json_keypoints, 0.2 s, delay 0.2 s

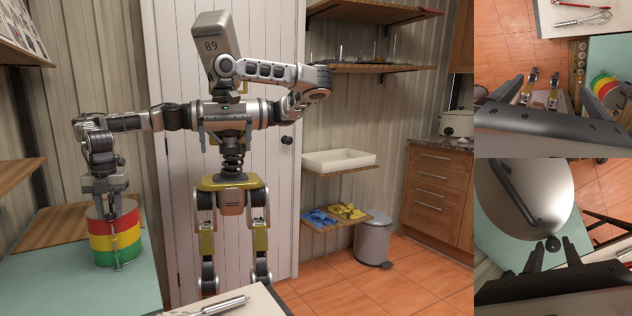R 385 -367 182, 0 0 -100, -4 100 0, 36. L 403 -31 364, 0 0 -100, 0 -100 0, 110. Base. Camera 1109 -59 503, -97 8 -23, 9 100 -3
{"right": {"points": [385.0, -366.8, 301.8, 386.1, -395.4, 181.9, 383.8, -339.0, 181.7]}, "left": {"points": [402.6, -31.4, 484.3, 402.7, -96.5, 364.3, 402.6, 33.5, 364.3]}, "base": [0.0, 0.0, 0.000]}

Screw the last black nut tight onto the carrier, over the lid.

{"right": {"points": [384.7, -366.7, 301.8, 385.2, -389.3, 181.9, 383.8, -345.0, 181.8]}, "left": {"points": [402.6, -31.4, 484.1, 402.6, -96.5, 364.1, 402.6, 33.5, 364.1]}}
